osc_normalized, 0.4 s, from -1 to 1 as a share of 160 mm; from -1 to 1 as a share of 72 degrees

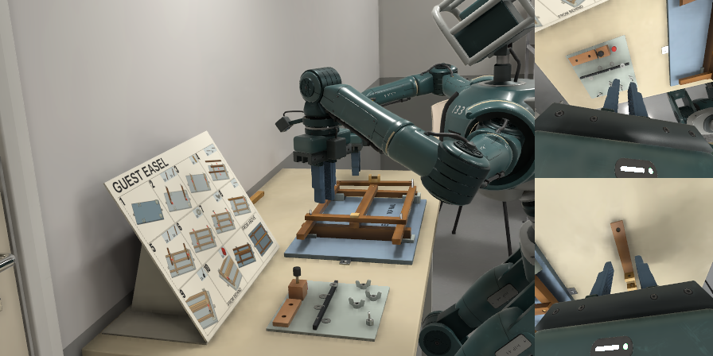R 424 -356 830, -1 -1 -100, 6 -100 1, 39. L 361 397 976, 0 0 -100, -51 -86 0, 16. Base. Camera 111 1533 1323, 29 -92 -26, -96 -29 -6

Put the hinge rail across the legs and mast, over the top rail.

[0.006, -0.010, -0.166, 0.012, -0.003, -0.001, 0.30, 0.000, 0.000, 0.000, 0.000, 0.000, 0.000, 0.71, 0.000, 0.000, 0.000]
